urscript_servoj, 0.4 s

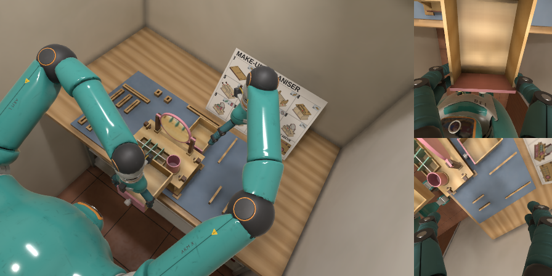R joints 143 55 -103 60 -57 101 -113, 578 -199 324, -1 -1 -100, 83 -56 0, 126, tips 0 -81 142, 12 80 143, -12 79 144. L joints 137 37 -80 118 -66 80 19, 295 -47 188, 3 1 -100, 0 -100 -1, 97, tips 0 59 146, 12 -56 147, -12 -56 146. Torso joints 420. Base. Camera 81 -282 1020, 52 18 -84, 56 -81 17
servoj([2.4891, 0.9531, -1.7922, 1.0556, -1.0011, 1.7593, -1.9685]) # right
rq_move(0) # right
set_thumb([0.000, -0.081, 0.142]) # right
set_index([0.012, 0.080, 0.143]) # right
set_middle([-0.012, 0.079, 0.144]) # right
servoj([2.3971, 0.6372, -1.3946, 2.0620, -1.1473, 1.3892, 0.3366]) # left
rq_move(58) # left
set_thumb([0.000, 0.059, 0.146]) # left
set_index([0.012, -0.056, 0.147]) # left
set_middle([-0.012, -0.056, 0.146]) # left
set_torso([0.420])
set_base([0.000, 0.000, 0.0000])

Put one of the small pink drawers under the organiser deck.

servoj([2.4969, 0.9563, -1.7909, 1.0572, -1.0013, 1.7629, -1.9671]) # right
set_middle([-0.012, 0.080, 0.143]) # right
servoj([2.3036, 0.5460, -1.5330, 2.1185, -1.3482, 1.2522, 0.4412]) # left
rq_move(88) # left
set_thumb([0.000, 0.021, 0.143]) # left
set_index([0.012, -0.027, 0.146]) # left
set_middle([-0.012, -0.026, 0.145]) # left
set_torso([0.418])
set_base([0.000, 0.000, -0.0002])
